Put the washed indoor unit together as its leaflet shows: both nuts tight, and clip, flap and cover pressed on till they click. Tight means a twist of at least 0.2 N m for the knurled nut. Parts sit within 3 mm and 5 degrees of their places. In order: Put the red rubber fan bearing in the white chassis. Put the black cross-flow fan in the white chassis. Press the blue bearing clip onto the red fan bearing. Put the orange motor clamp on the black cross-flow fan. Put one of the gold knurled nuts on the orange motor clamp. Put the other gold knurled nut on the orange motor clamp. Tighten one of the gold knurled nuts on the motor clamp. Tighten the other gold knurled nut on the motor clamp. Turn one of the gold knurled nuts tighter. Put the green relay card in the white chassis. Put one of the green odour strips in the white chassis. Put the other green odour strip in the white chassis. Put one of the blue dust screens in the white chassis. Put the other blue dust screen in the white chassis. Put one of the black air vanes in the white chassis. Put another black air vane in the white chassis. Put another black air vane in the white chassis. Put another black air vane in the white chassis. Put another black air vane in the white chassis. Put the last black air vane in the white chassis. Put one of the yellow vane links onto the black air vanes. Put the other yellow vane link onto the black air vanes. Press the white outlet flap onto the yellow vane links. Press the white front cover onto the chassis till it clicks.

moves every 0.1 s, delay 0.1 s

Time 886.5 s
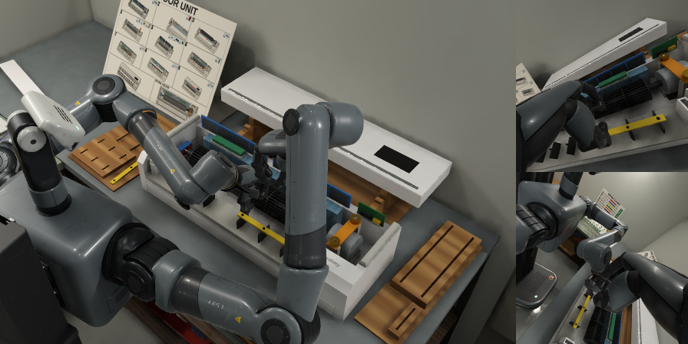C544 R506691442494600505420492559015t516531623i525563625m506562624r487540567e511706368 L497745474512599498456503410012t517474607i526434609m506456574r487460567e410694512

R496498498 L496498498500499499500 B454498544
B445498551
B440497557
B438497560
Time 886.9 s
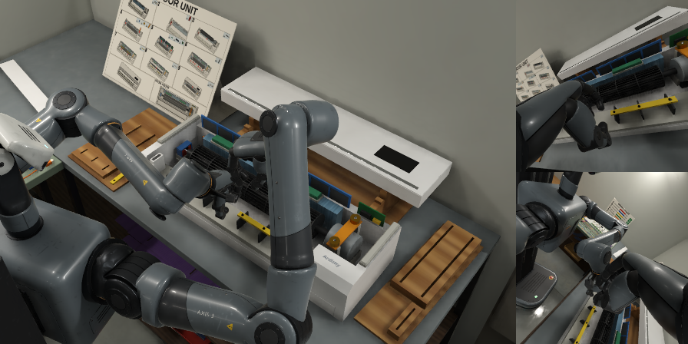C544 R493690439494600505413492548015t516531623i525563625m506562624r487540567e508705366 L480745470513599499469503405012t517474607i526434609m506456574r487460567e389694496

B439496559
B441497556
L500500501 B447497549
B456498540
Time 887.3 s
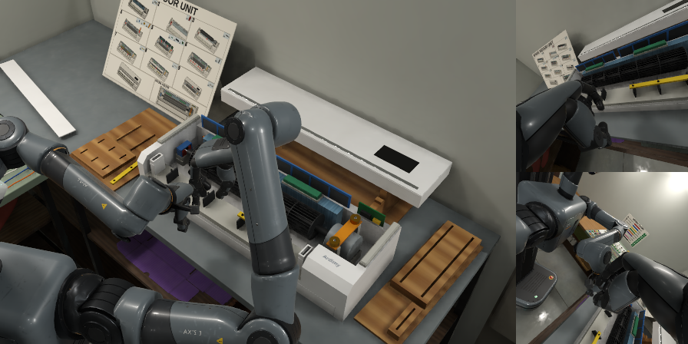C544 R475690432493600504405492532015t516531623i525563625m506562624r487540567e504705364 L457744460513599502486504401012t517474607i526434609m506456574r487460567e363694470

B466499530
L502501502 B478499519
R501501502 B491499510
R501501502 L501501502 B501500507
